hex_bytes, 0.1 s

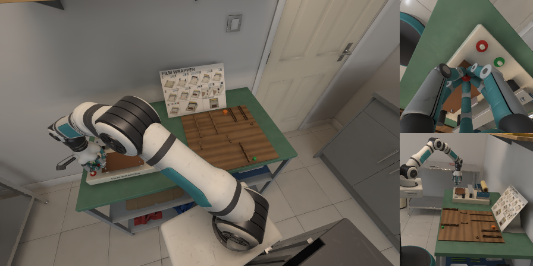R -471 695 381, 1 100 0, 1 0 100, 13, tips 0 -14 146, 14 -5 147, 9 12 147, -9 12 147, -14 -4 146. Base. Camera 818, 0 77 64, 100 0 0

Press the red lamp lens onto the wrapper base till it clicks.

8B87D986D8017FF7E7FFF800800800800800800800800800800800800800800800800800800
